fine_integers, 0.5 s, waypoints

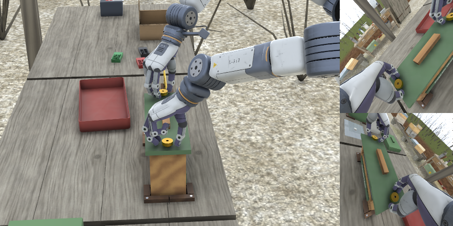R 608 -143 165, -1 1 -100, 73 68 -1, 38, tips 15 20 124, 24 73 125, 7 73 125, -10 40 66, -21 39 60. L 614 148 166, 0 1 -100, -94 35 1, 37, tips 15 -21 125, 23 -73 125, 6 -73 125, -10 -41 66, -21 -39 59. Base. Camera 679 1349 850, -5 -89 -45, -100 7 -1
60777,-14310,16453,-12535,-28625,-11,3759,1503,2024,12427,2409,7312,12538,656,7253,12476,-956,4043,6609,-2120,3915,5962,61382,14840,16559,-17901,25780,144,3689,1527,-2090,12451,2343,-7251,12509,639,-7307,12512,-998,-4057,6596,-2111,-3912,5913,0,0,0

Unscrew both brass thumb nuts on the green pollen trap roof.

60738,-14394,16445,-20084,-23948,-61,3791,1551,2038,12439,2399,7332,12539,652,7185,12475,-963,4057,6540,-2069,3930,5905,61541,14712,16558,-9998,29749,94,3687,1545,-2073,12367,2350,-7321,12520,591,-7364,12515,-1001,-4058,6549,-2085,-3923,5917,2,-16,3
